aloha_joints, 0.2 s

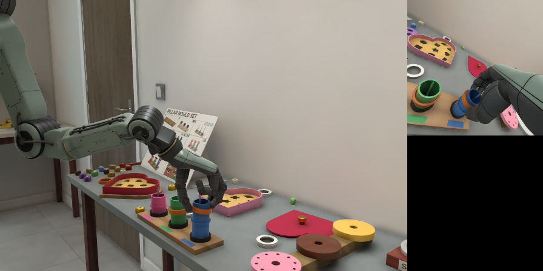R joints 74 15 90 27 -74 -42, 336 -522 914, 6 -4 -100, 84 -53 7, 44, tips 19 24 148, 31 87 150, 8 86 148, -13 49 77. Torso joints 745. Base. Camera -401 -1114 1262, 77 61 -17, 62 -79 -1
[1.297, 0.267, 1.576, 0.469, -1.298, -0.736, 0.38, 0.019, 0.024, 0.148, 0.031, 0.087, 0.150, 0.008, 0.086, 0.148, -0.013, 0.049, 0.077, 0.745, 0.000, 0.000, 0.000]

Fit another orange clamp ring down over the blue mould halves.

[1.297, 0.265, 1.536, 0.467, -1.277, -0.749, 0.25, 0.020, 0.031, 0.147, 0.031, 0.084, 0.149, 0.008, 0.083, 0.149, -0.013, 0.049, 0.075, 0.744, 0.000, 0.000, 0.000]
